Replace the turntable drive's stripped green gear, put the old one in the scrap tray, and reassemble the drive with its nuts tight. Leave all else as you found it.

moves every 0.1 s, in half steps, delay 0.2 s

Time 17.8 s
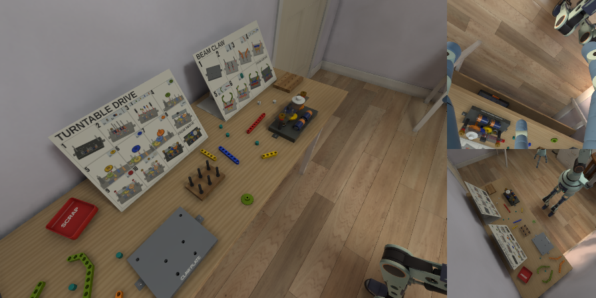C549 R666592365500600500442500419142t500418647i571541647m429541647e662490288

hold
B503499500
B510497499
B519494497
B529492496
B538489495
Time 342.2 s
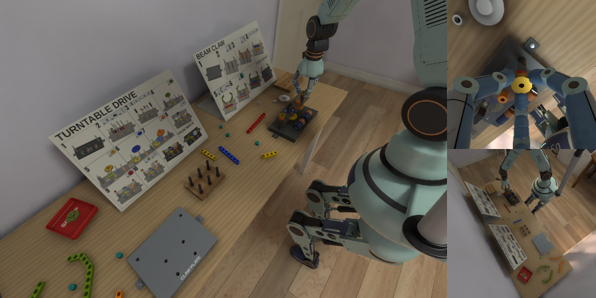C549 R578632440500600500575500434020t500482646i515509646m484509646e592501389

R500500500500522500500
hold
hold
R500500500500498500500t500505498i493496497m507496497
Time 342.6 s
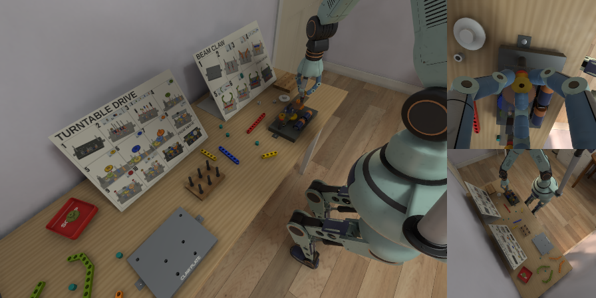C549 R578632440500600501547500412020t500482646i515509647m484509646e592501389

R500502500500496500500t500501500i499500500m501500500
R500502500500494500500t500498500i502501500m498501500
R500500500500488500500t500496500i503502500m496502500
R500500500500452500500t500496500i504502500m496502500
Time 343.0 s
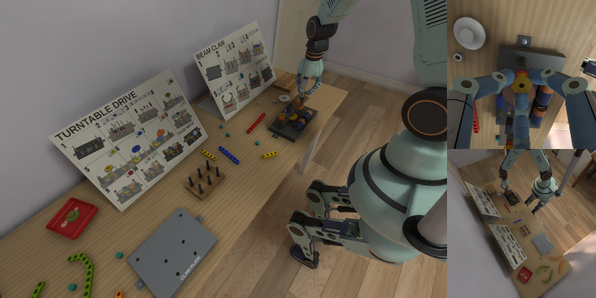C549 R578632440500600501550500413024t500481647i517510647m482510646e592501389

R500500500500412500500t500497500
R500500500500394498500t500498500m499501500
R500500500500390498500t500498500
R500500500500390500500
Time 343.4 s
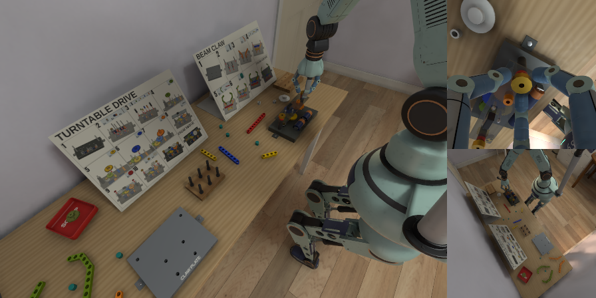C549 R578632440501600500592500461031t500477647i520512647m479512646e592501389

R500500500500392500500
R500500500500392500500m499500500
R500500500500390500500
R500500500500392500500
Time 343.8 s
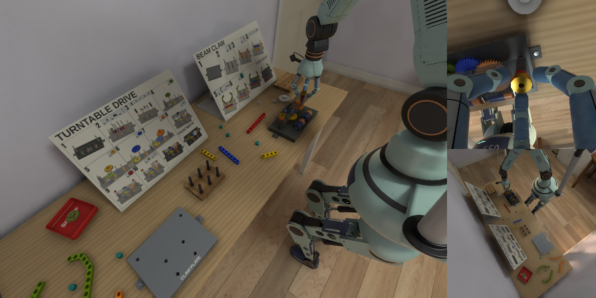C549 R578632440500600500595500531032t500476647i521512647m479512646e592501389

R500500500500392500500
R500500500500390500500
R500500502500390500500
R500500500500390500500
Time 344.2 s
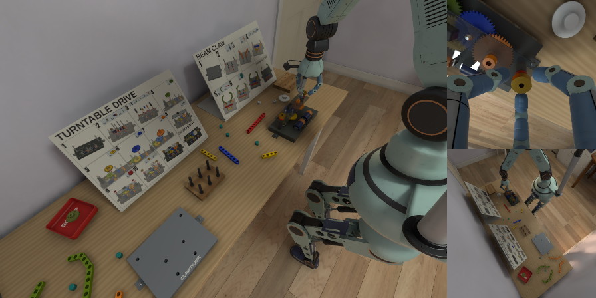C549 R578632440500600500542500591032t500476647i521512647m479512646e592501389

R500500500500392498500
R500498500500392498500
R500500500500390500500
R500500500500390500500
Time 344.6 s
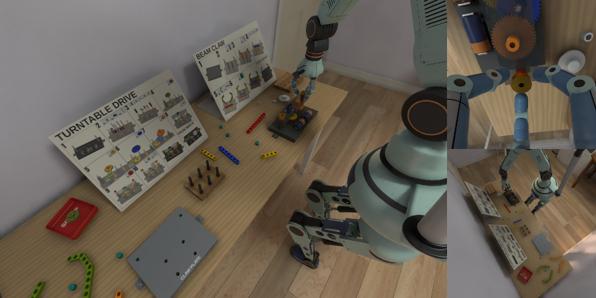C549 R578632440500600500452500588032t500476647i521512647m479512646e592501389

R500500500500392500500
R500500500500390500500
R500500500500392500500
R500500500500392500500
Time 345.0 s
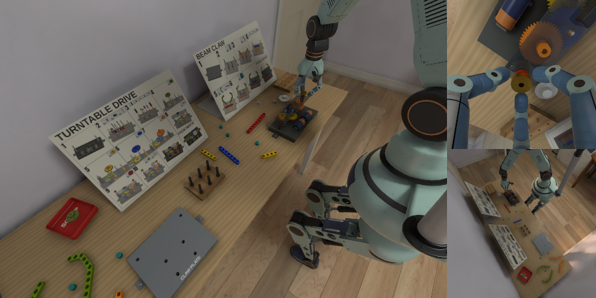C549 R578632440500600500406500535032t500476647i521512647m479512646e592501389

R500500500502390500500
R500500500502390500500
R500498500500390498500
R500500500500390498500
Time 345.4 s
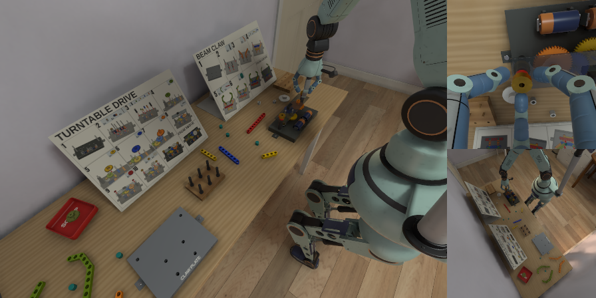C549 R578632440500600500410500456032t500476647i521512647m479512646e592501389

R500500500500392500500
R500500500500392500500
R500500500500398500500
R500500500500436500500
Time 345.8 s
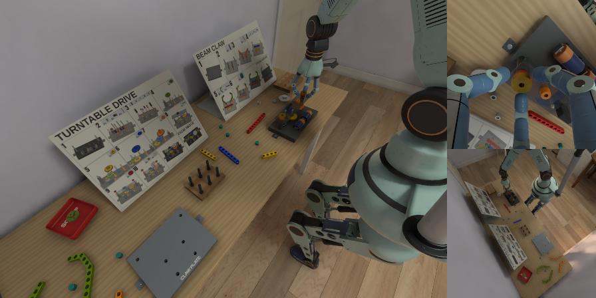C549 R578632440500600500471500404032t500476647i521512647m479512646e592501389

R500500500502478500500
hold
R500500500500500500500
hold
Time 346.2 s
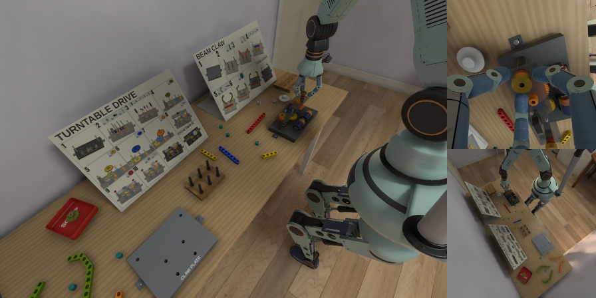C549 R578632440500600501499501400032t500476647i521512647m479512646e592501388

hold
R500500500500502500500t500506500i495497499m505498500
R500500500500504500500t500511500m510495500
R500500500500506500500t500508500i495497500
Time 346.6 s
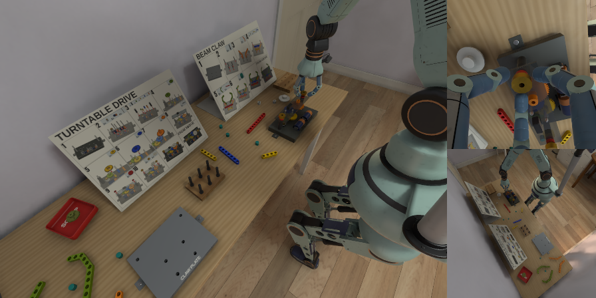C549 R578632440500600500499500400027t500479647i519511647m481511646e592501389

R500500500500506500500t500501500i496498500m504497500
R500500500500506500500t500504497i495497497m504497497
R500500500500512500500t500509495i490494494m509494494
R500500500500548500500t500513494i486492492m513492492
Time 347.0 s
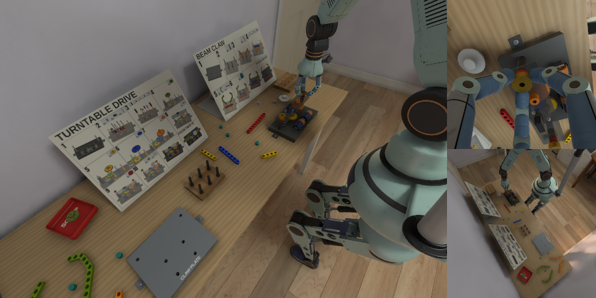C549 R578632440500600500495500400022t500481647i517510647m484510647e592501389

R500500500500588500500t500512495
R500500500500604500500
R500498500500608500500
R500498500500608500500
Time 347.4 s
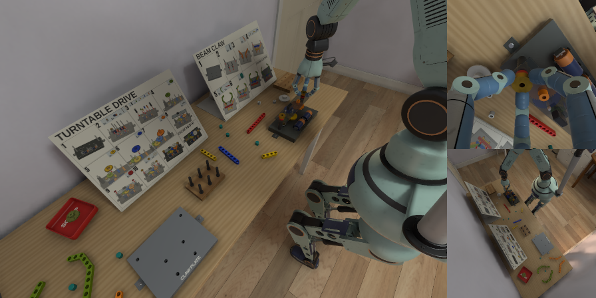C549 R578632440500600500443500418020t500483646i516509646m485510646e592501389

R500500500500612502500
R500500500500610502500
R500498500500608500500
R500498500500608500500
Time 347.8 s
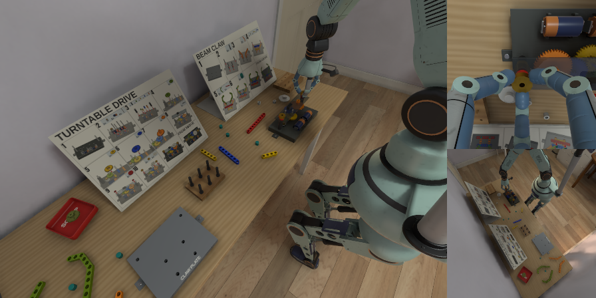C549 R578632440500600501401500485020t500483647i516509646m485510646e592501389

R500500500500610500500i486493493m511491493
R500500500500610502500
R498498500500608502500
R498498500500610500500
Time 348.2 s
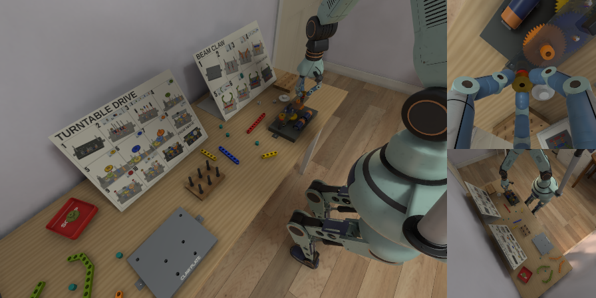C549 R578632440500600500421500562020t500482647i516509646m485509646e592501389

R500500500500608500500
R500500500500608502500
R500498500500608502500
R500498502500610500500
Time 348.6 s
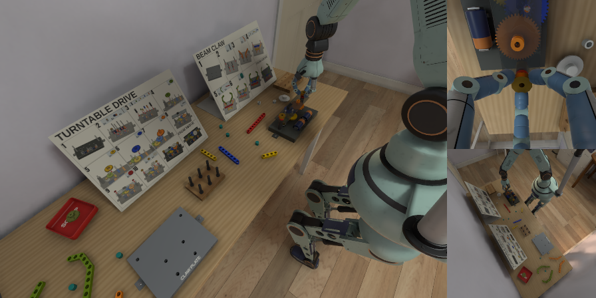C549 R578632439500600500502500600020t500482647i516509646m484509646e592501389

R500500502500610500500
R500500500500608500500
R500498500500610502500
R500498500500610500500
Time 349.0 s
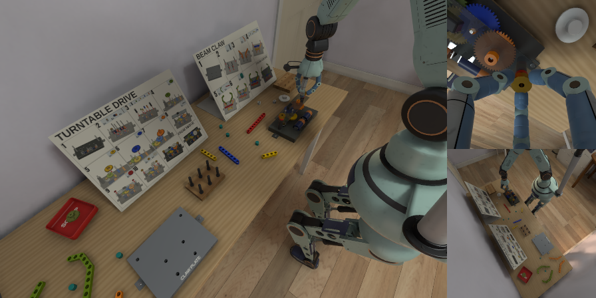C549 R578632439500600500567500574020t500482647i516509646m484509646e592501389

R500500500500608500500
R500500500500608500500
R500498500500608500500
R500498500500610500500i488492494
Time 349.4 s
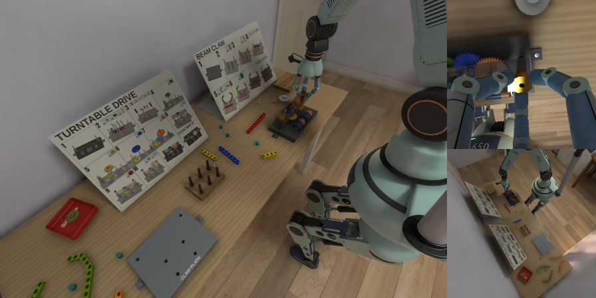C549 R578632440500600500600500501020t500482647i516510646m484509646e592501389

R500498500500610500500
R500500500500610500500
R500500500500602500500
R500498500500562500500
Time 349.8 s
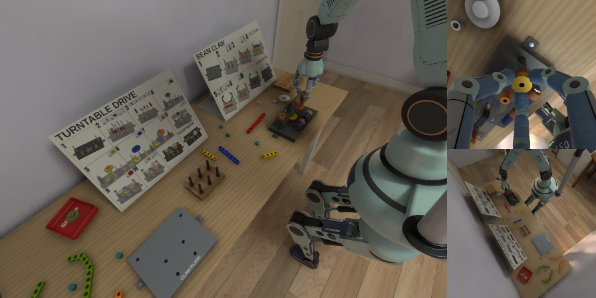C549 R578633440500600500569500427020t500482647i516509646m484509646e592501389

R500498500500524500500
hold
hold
hold
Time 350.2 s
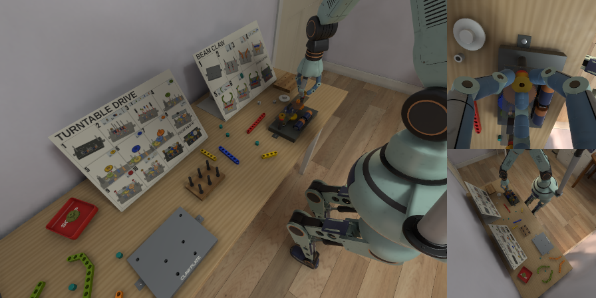C549 R578632440500600500546500411020t500482647i516509646m484509646e592501389

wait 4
R502498500500498500500t500506497i493496496m506496497
R502498500500496500500t500499500i499500500m501500500
R500498500500494500500t500498500i502501500m498501500
R500498500500488500500t500496500i504502500m497502500
R500498500500452500500t500494500i505503500m496503500
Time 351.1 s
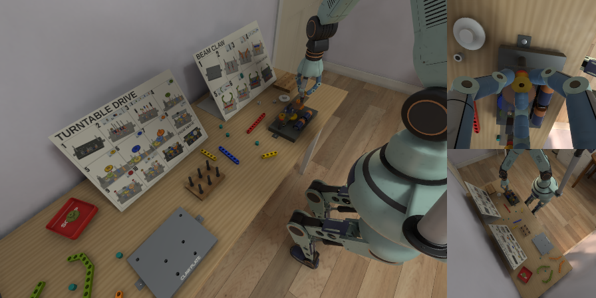C549 R578632440500600500548500412022t500481647i517510647m483510647e592501389

R500500500500412500500t500495500i504502500m496502500
R500500500500394498500t500498500i502501500m498501500
R500500500500392498500
R500500500500390500500
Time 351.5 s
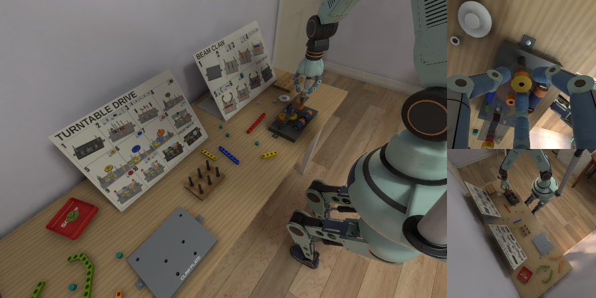C549 R578632440500600500581500442033t500475647i521512647m479512647e592501389

R500500500500390500500
R500500500500392500500
R500500500500392500500
R500500500500390500500
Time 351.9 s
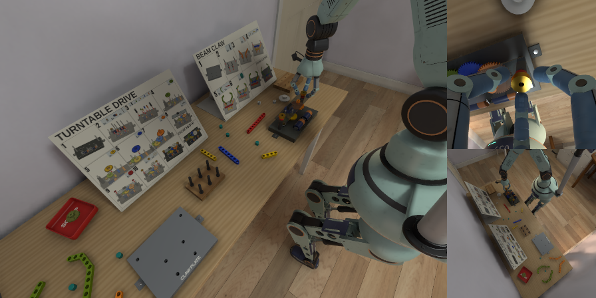C549 R578632440500600500595500530033t500476647i521512646m479512647e592501388

R500500500500392500500
R500500500500390500500
R500500500500388500500
R500500500500392500500
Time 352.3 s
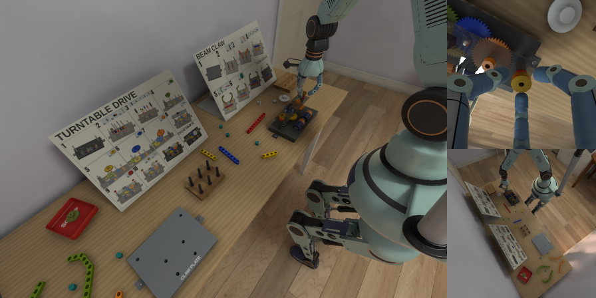C549 R578632440500600500552500586033t500476647i521512646m479512647e592500388

R500500500500392500500
R500500500500390498500
R500500500500390498500
R500500500500392500500
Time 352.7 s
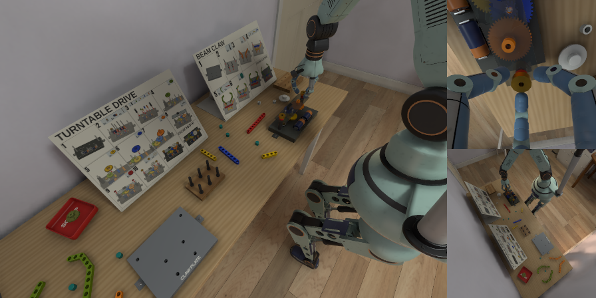C549 R578632440500600500472500596033t500476647i521512646m479512647e592500388

R500500500500392500500
R500500500500390500500
R500500500500388500500
R500500500500390500500
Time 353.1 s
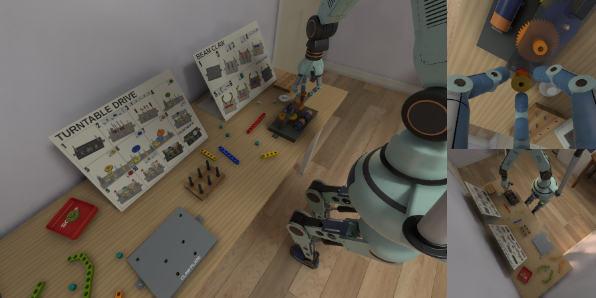C549 R578632440500600500411500546033t500476647i521512646m479512647e592500388

R500500500500392500500
R500500500502390500500
R500500500502390500500
R500500500500392498500
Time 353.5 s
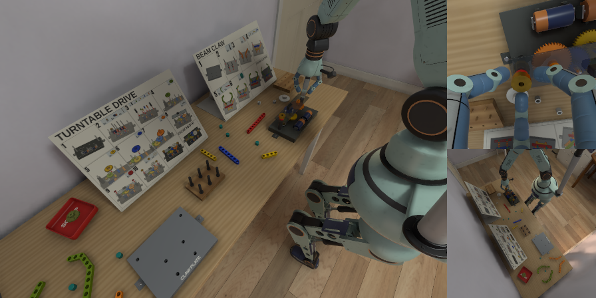C549 R578632440500600500410500455033t500476647i521512646m479512647e592500388

R500500500500390498500
R500500500500390500500
R500500500500398500500
R500500500500436500500
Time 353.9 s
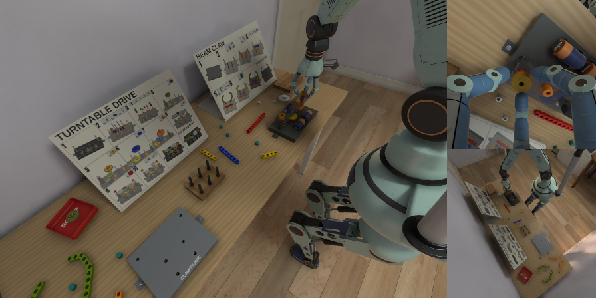C549 R578632440500600500461500408033t500476647i521512646m479512647e592501389

R500500500
R500500500500496500500
hold
hold
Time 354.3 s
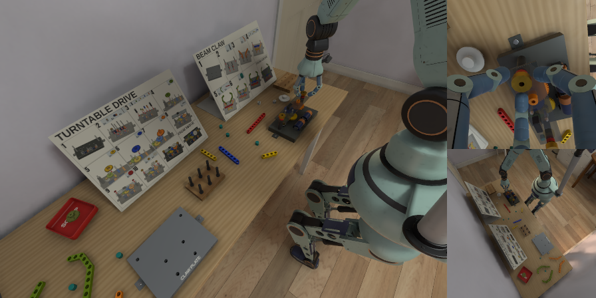C549 R578632440500600500499500400033t500476647i521512646m479512647e592501389

hold
hold
hold
R500502500
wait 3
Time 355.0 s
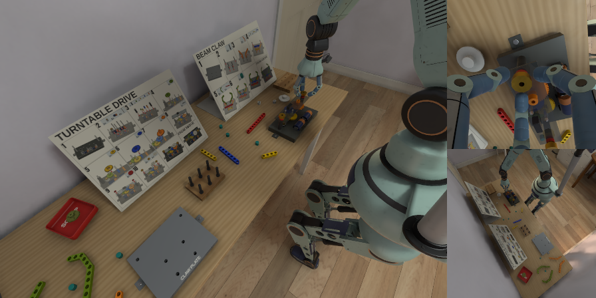C549 R578632440500600500499500400033t500476647i521512646m479512647e592501389

R502500500500502500500t500511500i490494500m510494500
R500500500500506500500t500504499i496498499m504498499
R500500500500506500500t500504500i497498500m503498500
R500500500500504500500t500503499i498499499m502498499
R500500500500506500500t500508497i492496497m508495497
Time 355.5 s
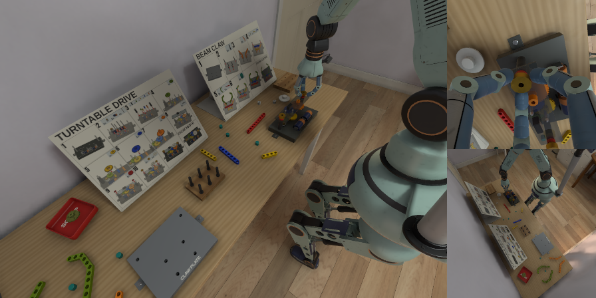C549 R578632440500600500497500400023t500480647i517510647m483510647e592501389

R500500500500512500500t500512495i487493494m513492494
R500500500500548500500t500513494i486492492m515491492
R500498500500588500500i486492493
R500498500500604500500t500512495i486493493m513490493
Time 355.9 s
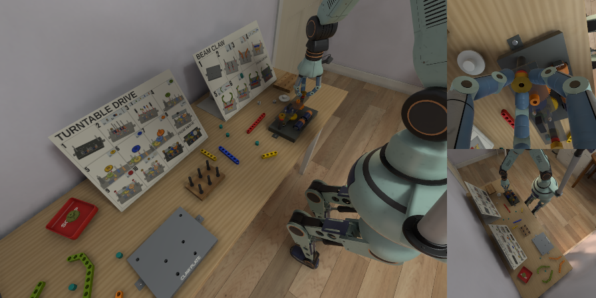C549 R578633440500600500487500401020t500482647i516509646m485510647e592501389

R500498500500610500500
R500498500500610500500
R500500500500608500500
R500500500500608500500
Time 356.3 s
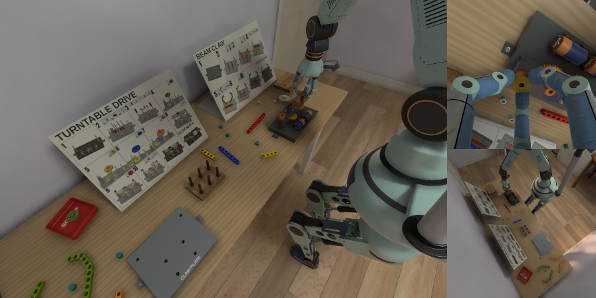C549 R578632440500600500421500439020t500482647i516509646m485510647e592501389

R500498500500608500500
R500498500500610500500
R500500500500608500500
R500500500500608502500
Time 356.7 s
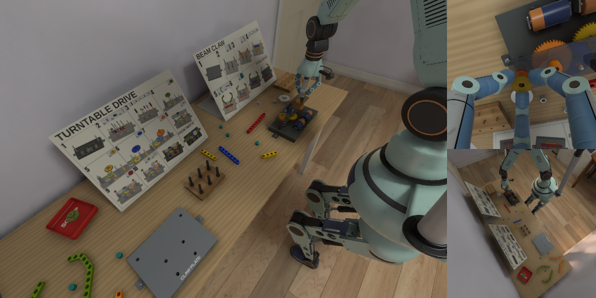C549 R578633440500600500401500516020t500482647i516509646m485510647e592501389

R500498500500610502500
R500498500500610500500
R500500500500610500500
R500500502500608500500m513489492
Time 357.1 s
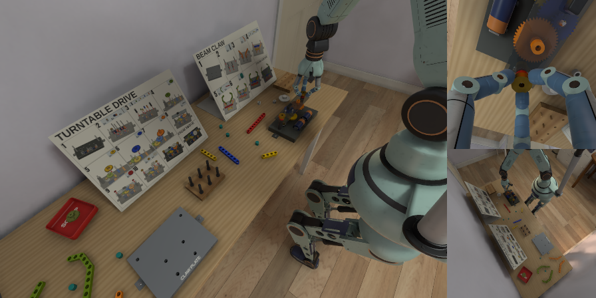C549 R578633439500600500444500583020t500482647i516509646m485510647e592501389

R500498502500610502500
R500498500500608502500
R500500500500610500500
R500500500500610500500
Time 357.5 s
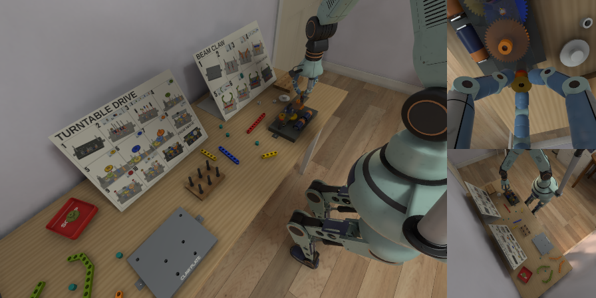C549 R578633440500600500522500598020t500482647i516509646m485509647e592501389

R500498500500608500500
R500498500500608500500
R500500500500610500500
R500500500500610502500
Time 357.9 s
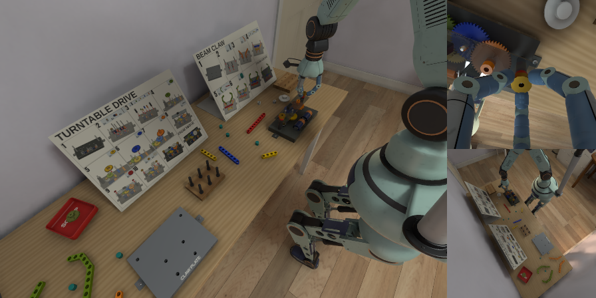C549 R578633440500600500587500550020t500482647i516509646m484509647e592501389

R500498500500610502500
R500498500500610500500
R500500500500608500500
R500500500500608500500
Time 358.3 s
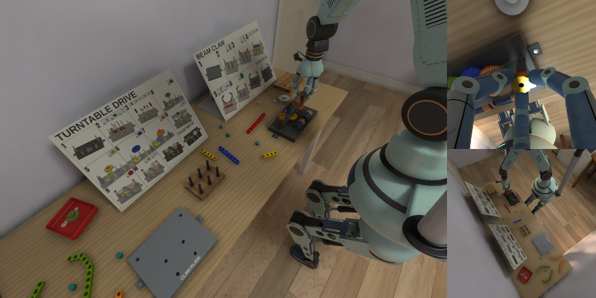C549 R578633440500600500592500461020t500482647i515509646m484509647e592501389

R500498500500602500500
R500498500500564500500
R500500500500524500500
Rm512489492
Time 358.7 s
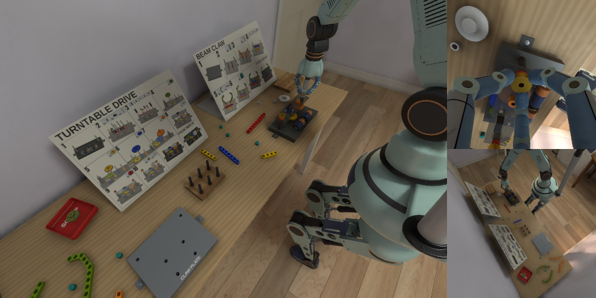C549 R578633440500600500550500413020t500482647i515509646m484509647e592501389

hold
Rt500509496i490495495m509491495
R500498500500498500500t500503499i496498499m504497499
R500498500500496500500t500499500i501500500m499501500
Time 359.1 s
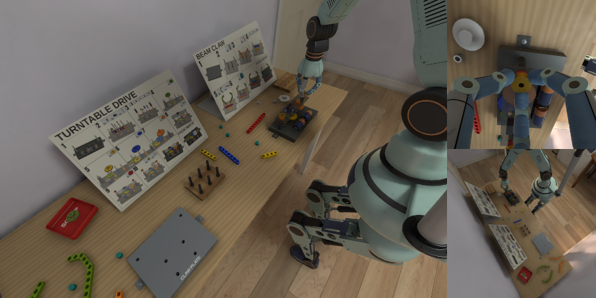C549 R578633440500600500546500411020t500482647i515509646m484509646e592501389

R500500500500494500500t500497500i503501500m498502500
R500500500500488500500t500495499i504502499m496503499
R500500500500452498500t500494499i506503499m495503499
R500500500500412498500t500496500i503502501m497501500
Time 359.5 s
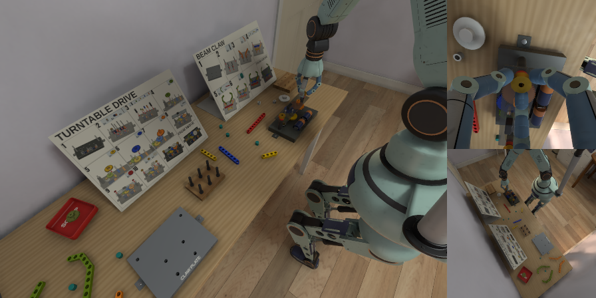C549 R578633440500600500549500413025t500480647i517510646m482511647e592501389

R500500500500394500500t500499500i502501501
R500500500500392500500
R500500500500390500500
R500500500500388500500
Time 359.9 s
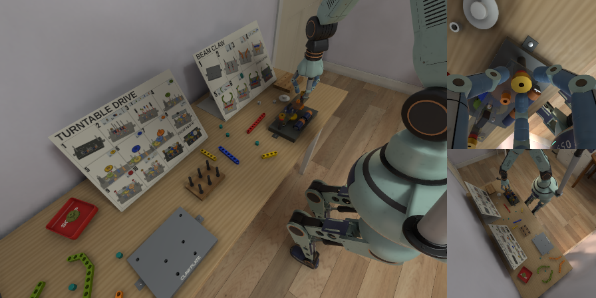C549 R578633440500600500591500459033t500475647i521512647m479512647e592501389

R500500500500390500500
R500500500500392500500
R500500500500392500500
R500500500500390500500
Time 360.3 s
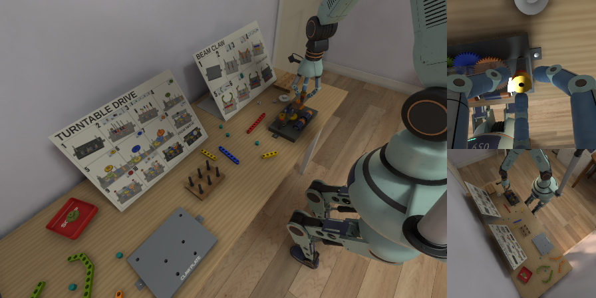C549 R578633440500600500592500540033t500475647i521512647m479512647e592501389

R500500500500390500500
R500500500500392500500
R500500500500390500500
R500500500500392500500
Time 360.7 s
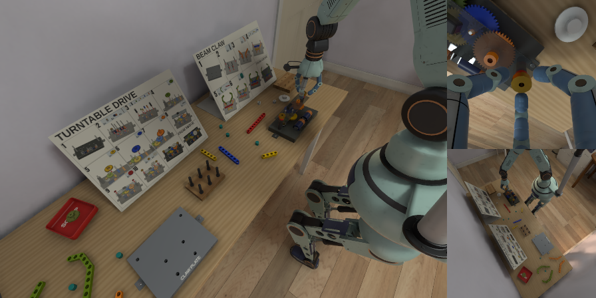C549 R578633440500600500523500597033t500475647i521512647m479512647e592501389

R500500500500390500500
R500500500500390498500
R500500500500390498500
R500500500500392500500
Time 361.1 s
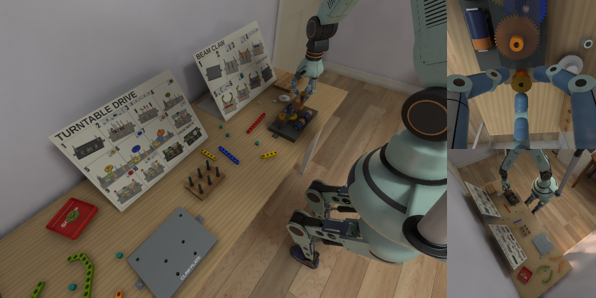C549 R578633440500600500454500589033t500475647i521512647m479512647e592501389

R500500500500390500500
R500500500500392500500
R500500500500392500500
R500500500500390500500
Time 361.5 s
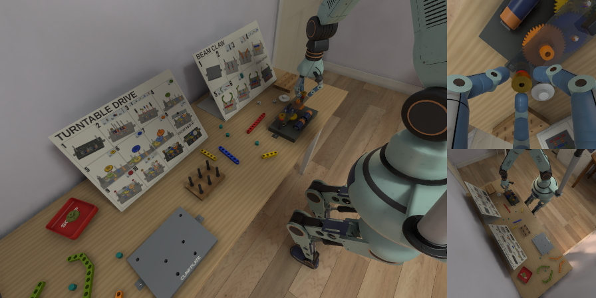C549 R578633440500600500404500527033t500475647i521512647m479512647e592501389

R500500500502390500500
R500500500502392500500
R500500500500390500500
R500500500500392498500
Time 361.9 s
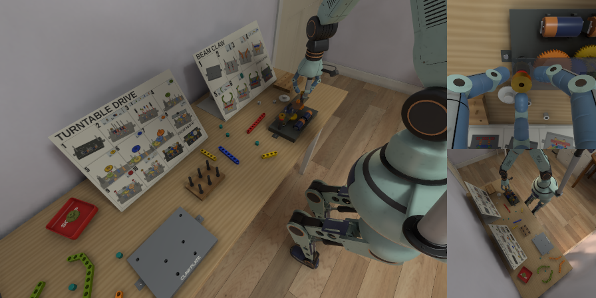C549 R578633440500600500415500447033t500475647i521512647m479512647e592501389

R500500500500390498500
R500500500500398500500
R500500500500436500500
hold
